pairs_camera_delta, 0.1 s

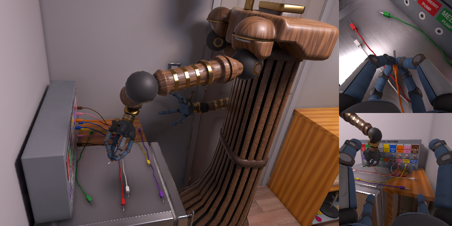R 1 -33 1510, -82 1 -57, -54 31 78, 195, tips 0 -110 179, 109 0 179, 0 109 179, -109 0 179. L -268 206 1158, -35 92 -17, -82 -39 -41, 11, tips 0 12 176, 13 0 177, 3 -18 178, -16 4 178. Base. Camera 810, 10 -89 -45

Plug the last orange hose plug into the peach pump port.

R: rotation rx=-0.1 ry=+0.0 rz=+0.0 thumb thumb_x=+0 thumb_y=+0 thumb_z=+0 index index_x=+0 index_y=+0 index_z=+0 middle middle_x=+0 middle_y=+0 middle_z=+0 ring ring_x=+0 ring_y=+0 ring_z=+0 | L: position x=+0 y=-4 z=+0 rotation rx=-0.1 ry=+1.4 rz=+0.6 grip=-11 thumb thumb_x=+0 thumb_y=-2 thumb_z=-1 index index_x=-7 index_y=+0 index_z=-4 middle middle_x=-3 middle_y=+10 middle_z=-5 ring ring_x=+11 ring_y=-4 ring_z=-5 | base forward=+0 left=+0 turn_left=+0.0
